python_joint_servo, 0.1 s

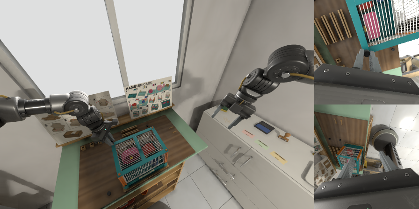R joints 123 57 -112 115 -72 28 16, 461 -325 1247, 0 31 -95, -71 -68 -22, 70. L joints 96 41 -109 109 -64 5 62, 491 237 1075, -2 -21 -98, -100 9 0, 17. Torso joints 912. Base. Camera 136 -5 1619, 78 -4 -63, -6 -100 0
right.servo_j([2.152, 0.997, -1.963, 2.002, -1.256, 0.491, 0.273])
right.gripper.move(0.070)
left.servo_j([1.672, 0.718, -1.900, 1.896, -1.112, 0.090, 1.077])
left.gripper.move(0.017)
torso.move(0.912)
base.move(0.000, 0.000, 0.000)

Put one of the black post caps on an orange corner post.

left.servo_j([1.664, 0.716, -1.901, 1.895, -1.108, 0.083, 1.076])
left.gripper.move(0.000)
